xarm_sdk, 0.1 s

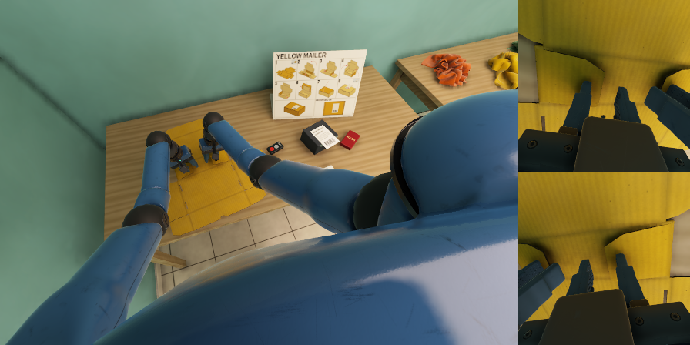R 639 -46 30, 3 24 -97, 0 -97 -24, 32. L 636 45 30, 3 -24 -97, 0 -97 24, 32. Base. Camera 90 -27 831, 43 -20 -88, -42 -91 0
right.set_servo_cartesian([638.5, -46.2, 30.1, -166.0, -1.7, -0.7])
right.set_gripper_position(292)
left.set_servo_cartesian([635.6, 45.4, 30.0, 166.1, -1.7, 0.4])
left.set_gripper_position(292)
base.move(0.0, 0.0, 0.0)

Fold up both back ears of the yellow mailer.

right.set_servo_cartesian([638.3, -47.2, 31.6, -166.5, -1.8, -0.7])
left.set_servo_cartesian([636.2, 46.4, 31.9, 166.3, -1.9, 0.4])
left.set_gripper_position(296)
base.move(0.2, 0.1, 0.0)
